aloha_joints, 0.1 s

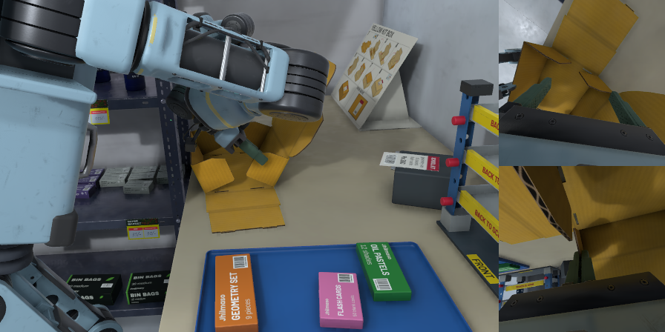R joints 88 12 -104 108 28 -107 126, 450 -60 78, 62 -31 -72, 45 89 0, 2. L joints 80 24 -60 85 63 -103 -48, 532 144 123, -3 -1 -100, 99 -15 -3, 109. Torso joints 460. Base. Camera -72 -806 454, 50 77 -40, 82 -56 -5
[1.400, 0.415, -1.053, 1.475, 1.094, -1.800, -0.839, 0.99, 1.540, 0.216, -1.816, 1.888, 0.494, -1.868, 2.192, 0.02, 0.460, 0.000, 0.000, 0.000]

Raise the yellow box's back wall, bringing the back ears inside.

[1.389, 0.472, -1.068, 1.568, 1.109, -1.801, -0.956, 0.99, 1.535, 0.198, -1.839, 1.879, 0.468, -1.891, 2.205, 0.00, 0.460, 0.000, 0.000, 0.000]
